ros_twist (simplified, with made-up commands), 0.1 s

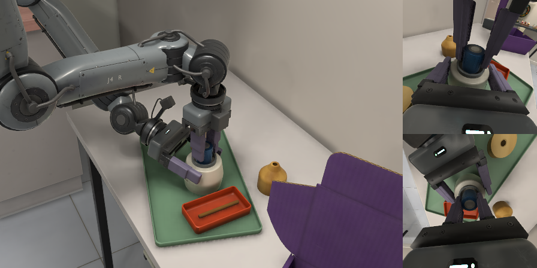R 340 -45 102, 0 0 -100, 68 73 0, 33. L 343 -47 63, 86 -47 -22, -48 -88 0, 84. Base. Camera 319 -773 704, 1 79 -61, 100 1 4

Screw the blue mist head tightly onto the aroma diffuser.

right_twist: {linear: {x: 0.000, y: 0.000, z: 0.000}, angular: {x: 0.00, y: 0.00, z: 0.00}}
right_gripper: {position: 0.022}
left_twist: {linear: {x: 0.000, y: 0.000, z: 0.000}, angular: {x: 0.00, y: 0.00, z: 0.00}}
left_gripper: {position: 0.071}
cmd_vel: {linear: {x: 0.000, y: 0.000}, angular: {z: 0.00}}
